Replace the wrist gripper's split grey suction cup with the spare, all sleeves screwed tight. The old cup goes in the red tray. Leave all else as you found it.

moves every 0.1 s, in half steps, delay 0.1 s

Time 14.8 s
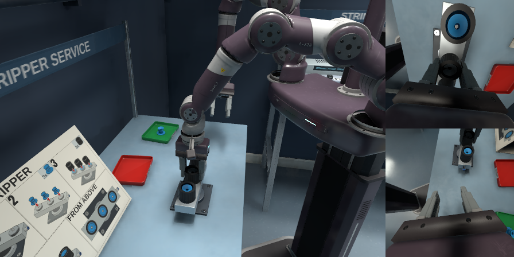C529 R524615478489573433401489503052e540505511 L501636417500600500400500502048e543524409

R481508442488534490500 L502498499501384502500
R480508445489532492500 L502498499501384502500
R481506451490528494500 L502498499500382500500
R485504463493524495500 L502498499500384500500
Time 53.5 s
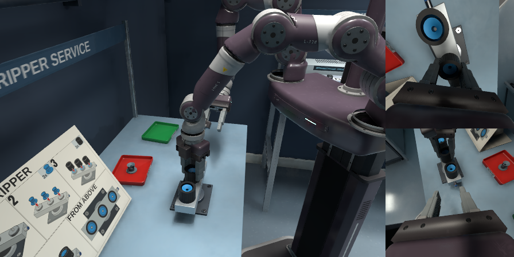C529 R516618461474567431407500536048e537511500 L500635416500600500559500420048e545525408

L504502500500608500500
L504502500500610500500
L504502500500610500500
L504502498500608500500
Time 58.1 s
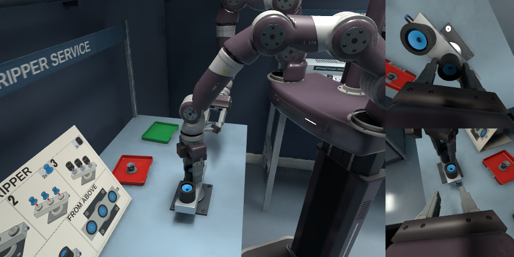C529 R516618462474567431407500536048e537511500 L501636416501600500560499420058e545525409

L502498499501384502500
L502498499500382500500
L502498499500382500500
L503498501501382502500
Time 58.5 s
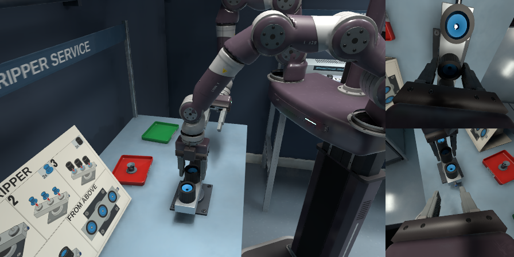C529 R516618462474567431407500536048e537511500 L500636416501600500600499497058e545525408

L504498500501384502500
L504498498500402500460
L502498499500482500460
L504498500500570500460
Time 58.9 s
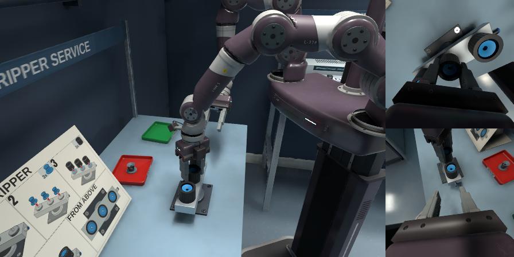C529 R516618461474567431407500536048e537511500 L500636416500600500586500552048e545525408

L504498498500610500490
L504498498500616500490
L504498498500618500490
L504498498500616500500
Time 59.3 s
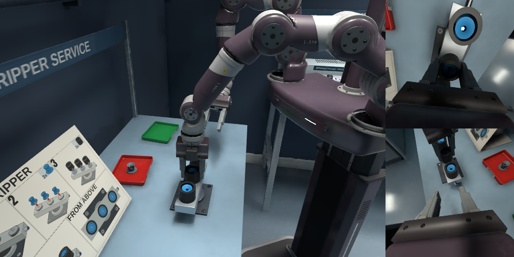C529 R516618462474567431407500536048e537511500 L501636416500600500595500468048e545525408

L504498498500614500500
L504498498500616500500
L504498498500618500500
L504498498500616500500
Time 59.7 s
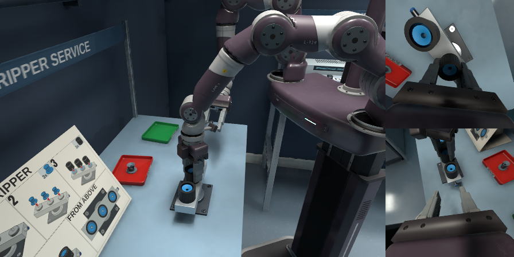C529 R516618462474567431407500536048e537511500 L501636416500600500534500406048e545525408

L504498498500616500500
L504498498500616500500
L504498498500614500500
L502498499500616500500
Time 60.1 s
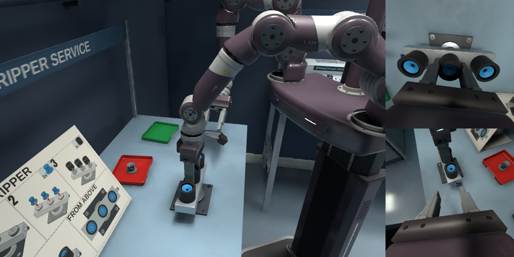C529 R516618462474567431407500536048e537511500 L501636416500600500449500414048e545525408

L502498499500618500500
L502498499500616500500
L502498499500616500500
L504498498500618500500
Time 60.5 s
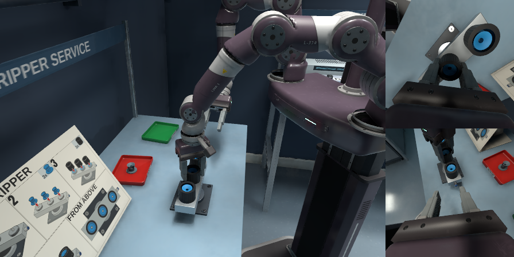C529 R516618461474567431407500536048e537511500 L501636416500600500401500486048e545526408

L504498498500616500500
L504498498500616500500
L504498500500618500500
L504498500500616500500
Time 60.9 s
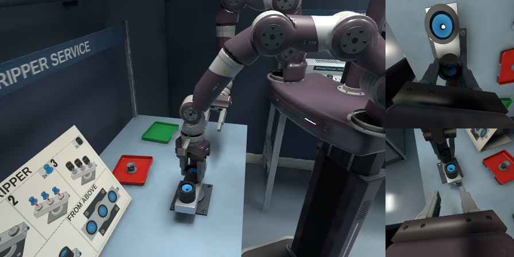C529 R516618462474567431407500536048e537511500 L500636416500600500427500569048e545526409

L504498500500616500500
L504498500500610500500
L504498500500568500500
hold
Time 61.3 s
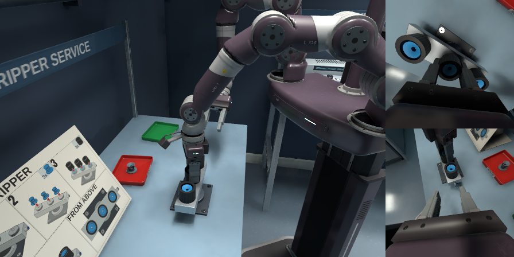C529 R516618461474567431407500536048e537511500 L500636416500600500492500600048e545526409

hold
L504498498500500500500
hold
hold
L504498500500450500510
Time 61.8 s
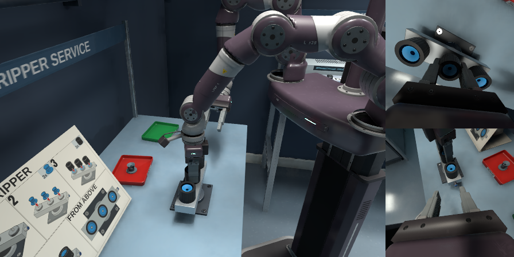C529 R516618462474567431407500536048e537511500 L500636416500600500493500600048e545526408

L504498500500400500500
L502498499500384500500
L502498499501384502500
L502498499500384500500
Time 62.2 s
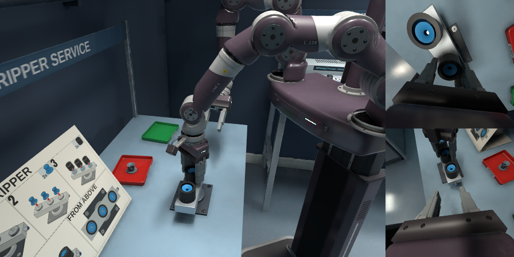C529 R516618462474567431407500536048e537511500 L501636417500600500422500563058e545526409

L502498499500384500500
L502498499500382500500
L502498499500384500500
L504498498500384500500
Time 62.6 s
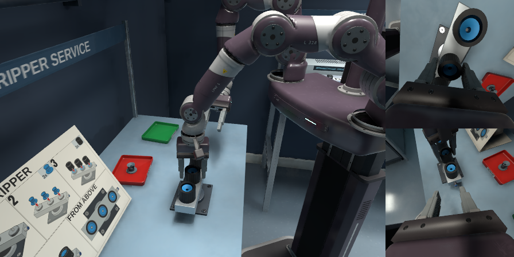C529 R516618462474567431407500536048e537511500 L501636417500600500402500479058e545526409

L504498498500384500500
L502498499500384500500
L502498499500384500500
L502498499500384500500
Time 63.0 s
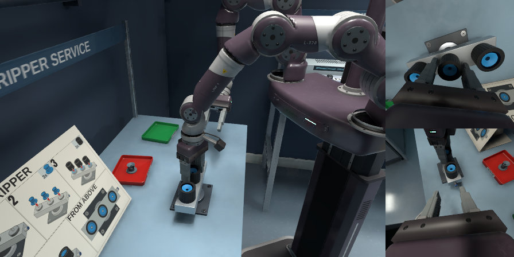C529 R516618462474567431407500536048e537511500 L501636416500600500455500411058e545526409

L502498499500384500500
L504498498501384502500
L504498498501386502500
L502498499500384500500
